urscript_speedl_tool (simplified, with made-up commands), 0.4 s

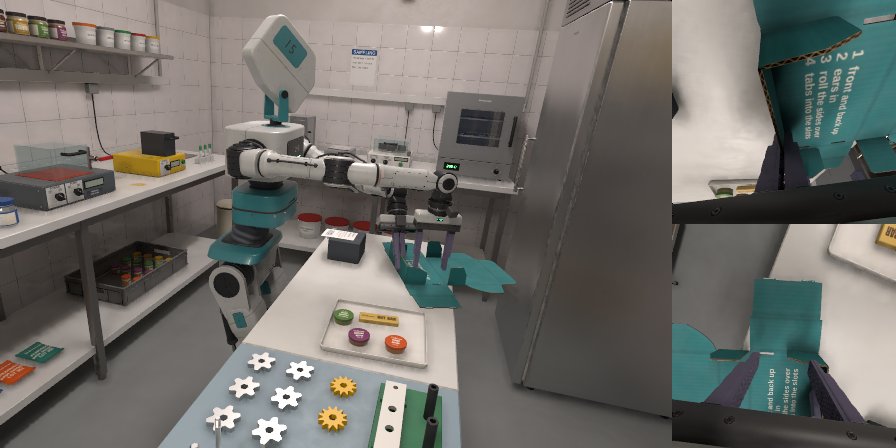R 321 494 1119, -1 100 0, -100 -1 -2, 75. L 246 536 1188, 6 80 -59, 99 0 11, 3. Base. Camera 566, 2 33 95, 100 -7 0

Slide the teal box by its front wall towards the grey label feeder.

right: speedl(in_tool([-0.030, -0.015, -0.104, 0.07, 0.00, 0.04]), a=5)
right: rq_move(103)
left: speedl(in_tool([0.024, -0.014, -0.018, 0.03, 0.01, 0.05]), a=5)
left: rq_move(255)
set_base([0.000, 0.000, 0.000])
